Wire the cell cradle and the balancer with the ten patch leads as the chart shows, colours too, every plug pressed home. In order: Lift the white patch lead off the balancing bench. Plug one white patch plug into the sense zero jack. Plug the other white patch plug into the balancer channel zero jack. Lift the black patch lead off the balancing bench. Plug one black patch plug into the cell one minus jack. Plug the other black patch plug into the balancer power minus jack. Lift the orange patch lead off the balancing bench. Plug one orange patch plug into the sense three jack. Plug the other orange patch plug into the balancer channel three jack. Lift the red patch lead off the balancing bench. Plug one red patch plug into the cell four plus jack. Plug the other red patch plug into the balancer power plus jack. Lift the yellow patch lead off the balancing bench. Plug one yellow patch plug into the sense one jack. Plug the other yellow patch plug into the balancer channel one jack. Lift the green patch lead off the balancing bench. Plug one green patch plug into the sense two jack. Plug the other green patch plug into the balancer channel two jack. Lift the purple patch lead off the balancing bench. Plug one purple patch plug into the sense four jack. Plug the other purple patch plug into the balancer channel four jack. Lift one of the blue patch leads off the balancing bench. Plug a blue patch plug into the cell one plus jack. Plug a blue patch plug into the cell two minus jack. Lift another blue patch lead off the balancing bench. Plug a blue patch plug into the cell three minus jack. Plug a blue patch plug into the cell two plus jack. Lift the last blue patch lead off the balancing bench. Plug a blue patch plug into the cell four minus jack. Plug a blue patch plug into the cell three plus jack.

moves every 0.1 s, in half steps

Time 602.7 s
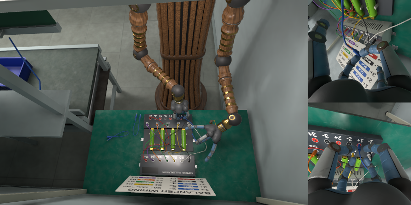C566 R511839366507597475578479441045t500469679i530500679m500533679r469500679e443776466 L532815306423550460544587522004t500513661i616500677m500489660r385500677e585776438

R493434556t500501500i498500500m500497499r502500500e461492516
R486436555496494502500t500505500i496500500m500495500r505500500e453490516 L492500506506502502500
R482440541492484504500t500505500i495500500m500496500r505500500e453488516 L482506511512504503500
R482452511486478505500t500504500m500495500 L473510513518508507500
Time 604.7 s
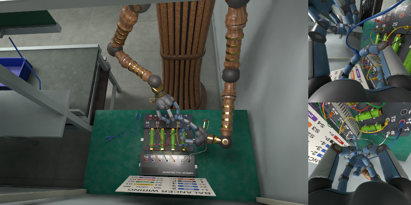C566 R494798344534569436591493541034t500473679i526500679m500527679r474500679e400759466 L507808324407521531537554576004t500513661i616500677m500489660r385500677e589762401

R510472465482478505500
R529476473488486503500
R543482482
R534490492e523514475
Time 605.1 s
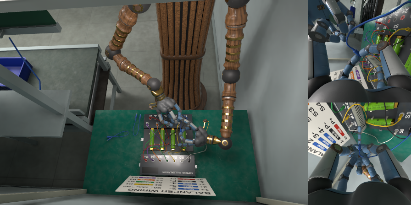C566 R500793337540565435586499552034t500473679i526500679m500527679r474500679e400759458 L506807324407520532538553576004t500513661i616500677m500489660r385500677e589762400

R514496499e507504488
Re502502496
hold
hold
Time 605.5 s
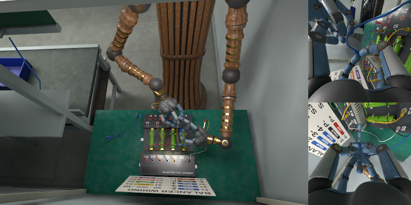C566 R501793337540565435586499551034t500473679i526500679m500527679r474500679e401760457 L507807324407520532538553576004t500513661i616500677m500489660r385500677e589762400

hold
Re516510509
Re533520523
Re541524528 L502498502
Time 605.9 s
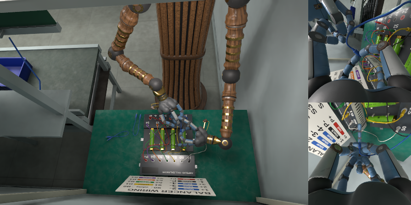C566 R501793337540564435586499551034t500473679i526500679m500527679r474500679e404762460 L507807324407520532538553576004t500513661i616500677m500489660r385500677e589762400

Re543524526
Re543524524
Re543522522
Re543520520
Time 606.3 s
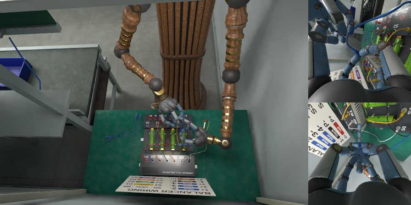C566 R501793337540564435586499551034t500473679i526500679m500527679r474500679e413766466 L507807324407520532538553576004t500513661i616500677m500489660r385500677e589762400

Re543518520
Re543516518
Re543516516
Re543514514
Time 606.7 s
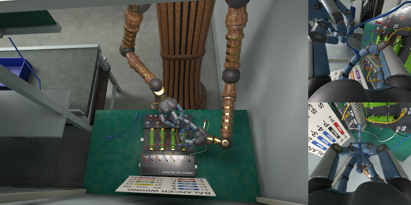C566 R501793337540564435586499551034t500473679i526500679m500527679r474500679e422770471 L507807324407520532538553576004t500513661i616500677m500489660r385500677e589762400

Re541514514
Re539512512
Re539510510
Re538510508
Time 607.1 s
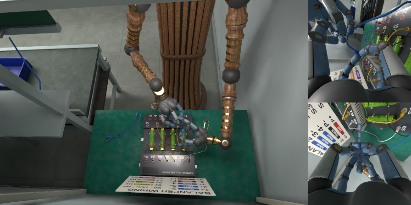C566 R501793337540564435586499551034t500473679i526500679m500527679r474500679e429772475 L507807324407520532538553576004t500513661i616500677m500489660r385500677e589762400

Re536510508
Re534508506
Re528506503
hold
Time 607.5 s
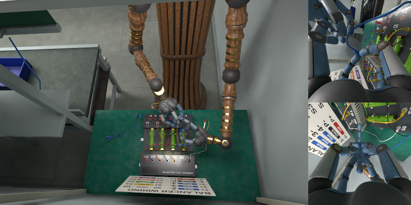C566 R501793337540564435586499551034t500473679i526500679m500527679r474500679e436773477 L507807324407520532538553576004t500513661i616500677m500489660r385500677e589762400

hold
hold
R510508490502504506500
R519520479505506512500
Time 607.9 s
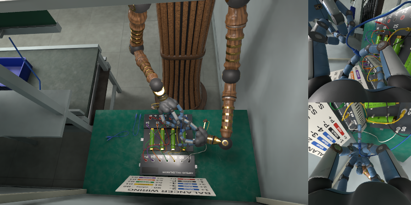C566 R502794336538566435586500550034t500473679i526500679m500527679r474500679e438774475 L507807324407520532538553576004t500513661i616500677m500489660r385500677e589762400

R525526473507508514500
R527528471507510514500
R521522477504508510500
R511516485502504506500
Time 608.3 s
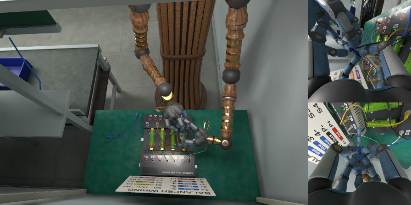C566 R507800329528571436589506546034t500473679i526500679m500527678r474500679e447776468 L507807324407520532538553576004t500513661i616500677m499489660r385500677e589762400

R505516488
R505514488m501500501
R502510494
hold
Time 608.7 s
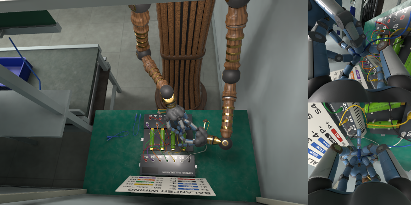C566 R508803327527572436589506545033t500473679i526500679m500526678r474500679e449777466 L507807324407520532538553576004t500513661i616500677m499489660r385500677e589762400

hold
Rt500505500i495500500r504500500
hold
Rt500506500i495500500r505500500
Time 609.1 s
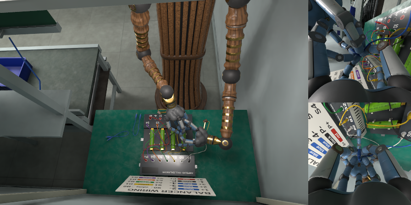C566 R508803327527572436589506545029t500477679i524500679m500526679r476500679e449777466 L507807324407520532538553576004t500513661i616500677m499489661r385500677e589762400

R500500500t500506500i495500500r505500500
Rt500505500i495500500r505500500
Rt500506500i495500500r505500500
Rt500506500i494500500r505500500
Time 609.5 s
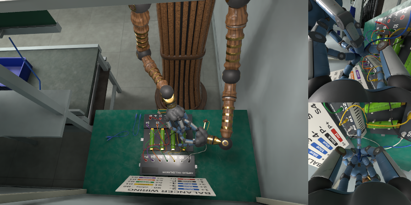C566 R508803327527572436589506545023t500483679i518500679m500526679r481500679e449777465 L507807324407520532538553576004t500513661i616500677m499489661r385500677e589762400

Rt500506500i494500500r506500500
Rt500502499i494500499r500500499
Ri492500499
Ri492500498
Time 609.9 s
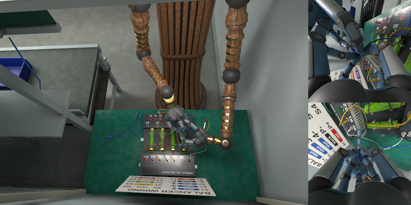C566 R508803327527572436589506545020t500486679i515500681m500526679r481501679e449777466 L507807324407520532538553576004t500512660i616500677m499489661r385500677e589762400

Ri491500498
Ri489500500
Ri489501499
Ri489501497m501499500r502500499
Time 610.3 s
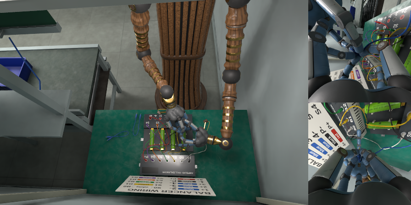C566 R508803327527572436589506545020t500486679i511499684m499526679r480500679e449777466 L507807323407520532538553576004t500512660i616500677m499489660r385500677e589762400

Rt500506497i486501490m501492497r509500496
Rt500510494i481501485m501486493r516500491
Rt500512493i477501482m501483491r520500489
Ri476500484
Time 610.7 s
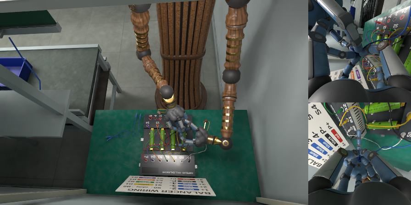C566 R507803327527572436589506545009t500490677i509499681m500519675r482501678e449777466 L507807323407520532538553576004t500512660i616500677m499489660r385500677e589762400

Ri478501485
Rm500491495
hold
Ri478501486
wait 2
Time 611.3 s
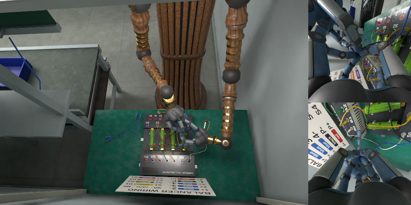C566 R507803327527572436589507545007t500491677i509499681m500517675r483501678e449777465 L507807324407520532538553576004t500512660i616500677m499489660r385500677e589762400

Rt500506496i481501488m500492496r515499492
Rt500498499i494501494m500498500r506499496
Rt500488502i512501499m500505503r496499500
Rt500486502i517501500m500507504r493499501
Rt500487502i516502499m500508504r492500501
